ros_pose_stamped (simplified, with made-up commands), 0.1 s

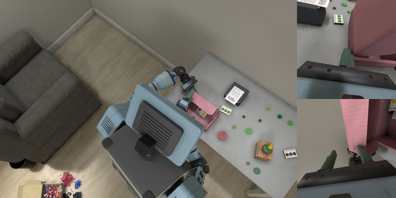R 453 162 231, 92 27 -28, -26 -9 -96, 65. L 536 195 51, 3 -82 -58, -100 -4 0, 0. Base. Camera 53 -243 1689, 12 36 -92, 76 -63 -15
right_pose: {position: {x: 0.4534, y: 0.1622, z: 0.2310}, orientation: {x: -0.641, y: 0.477, z: -0.363, w: 0.479}}
right_gripper: {position: 0.0649}
left_pose: {position: {x: 0.5356, y: 0.1952, z: 0.0513}, orientation: {x: 0.639, y: -0.616, z: 0.332, w: 0.319}}
left_gripper: {position: 0.0000}
base: {forward: 0.0000, left: 0.0000, turn_left: 0.000}

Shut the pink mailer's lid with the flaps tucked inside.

right_pose: {position: {x: 0.4522, y: 0.1611, z: 0.2210}, orientation: {x: -0.680, y: 0.507, z: -0.319, w: 0.422}}
right_gripper: {position: 0.0660}
left_pose: {position: {x: 0.5360, y: 0.1956, z: 0.0514}, orientation: {x: 0.639, y: -0.616, z: 0.333, w: 0.318}}
base: {forward: -0.0001, left: 0.0000, turn_left: 0.000}
